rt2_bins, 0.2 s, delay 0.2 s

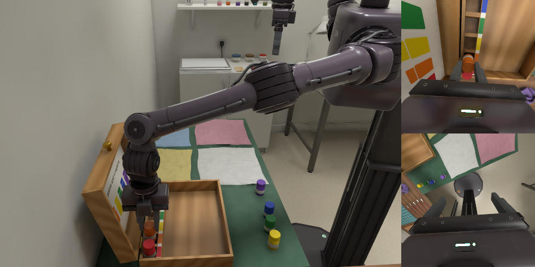R 307 -19 467, 0 0 -100, 0 -100 0, 110. L 572 500 102, 0 0 -100, -95 -31 0, 28. Base. Camera 312 969 681, 22 -84 -50, -97 -25 1

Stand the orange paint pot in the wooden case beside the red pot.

0 128 128 128 128 128 128 0 128 127 126 128 128 128 199 128 128 128
